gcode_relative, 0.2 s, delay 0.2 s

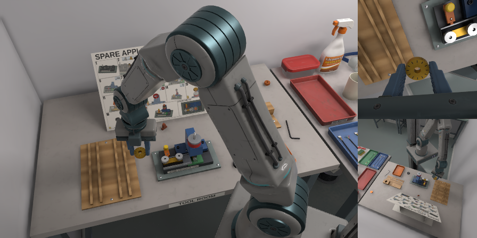R 471 -85 948, 1 1 -100, -91 -42 -1, 37. Base. Camera 102 371 1677, 31 -62 -72, -90 -43 -2

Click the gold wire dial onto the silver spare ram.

G91 G1 X-32.1 Y-30.4 Z16.6 A0.0 B0.0 C0.0 S26.7
